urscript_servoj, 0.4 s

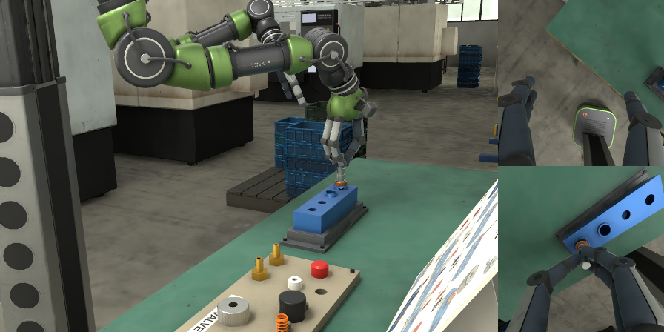R joints -15 12 84 11 -62 162, 573 -73 126, -6 -2 -100, -86 -50 6, 0, tips 0 -8 145, 12 9 147, -12 9 147. L joints 12 -4 116 40 -95 84, 506 237 219, 37 7 -93, 8 -100 -4, 126, tips 0 75 145, 12 -74 147, -12 -74 147. Torso joints 831. Base. Camera 376 -1107 397, 0 97 -26, 100 -1 -3
servoj([-0.2539, 0.2091, 1.4719, 0.1985, -1.0745, 2.8342]) # right
rq_move(255) # right
set_thumb([0.000, -0.008, 0.145]) # right
set_index([0.012, 0.009, 0.147]) # right
set_middle([-0.012, 0.009, 0.147]) # right
servoj([0.2063, -0.0714, 2.0254, 0.7007, -1.6497, 1.4677]) # left
rq_move(0) # left
set_thumb([0.000, 0.075, 0.145]) # left
set_index([0.012, -0.074, 0.147]) # left
set_middle([-0.012, -0.074, 0.147]) # left
set_torso([0.831])
set_base([0.000, 0.000, 0.0000])

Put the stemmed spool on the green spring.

servoj([-0.2534, 0.2079, 1.4401, 0.2024, -1.0412, 2.8260]) # right
set_thumb([0.000, -0.004, 0.144]) # right
set_index([0.012, 0.006, 0.146]) # right
set_middle([-0.012, 0.007, 0.145]) # right
set_base([0.000, 0.000, -0.0001])
